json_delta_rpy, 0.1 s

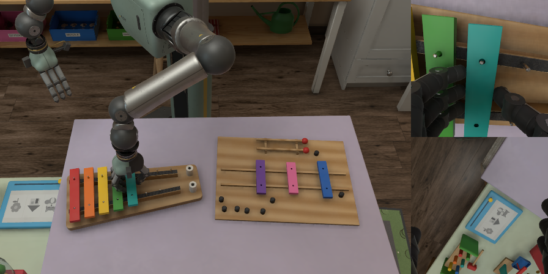R 484 40 204, 0 0 -100, 0 100 0, 126, tips 0 -75 145, 23 74 147, 0 74 147, -23 74 147. L 458 450 67, 5 -3 -100, -88 48 -5, 29, tips 0 24 145, 23 -23 147, 0 -23 146, -23 -23 147. Base. Camera 734 1154 1210, -39 -48 -79, -78 63 1

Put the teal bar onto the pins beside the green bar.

{"left": {"position": {"x": -0.5, "y": -0.7, "z": 1.9}, "grip": 0.28, "thumb": {"thumb_x": 0.0, "thumb_y": 3.1, "thumb_z": -0.2}, "index": {"index_x": 0.0, "index_y": -3.3, "index_z": 0.0}, "middle": {"middle_x": 0.0, "middle_y": -3.2, "middle_z": 0.0}, "ring": {"ring_x": 0.0, "ring_y": -3.2, "ring_z": 0.0}}}
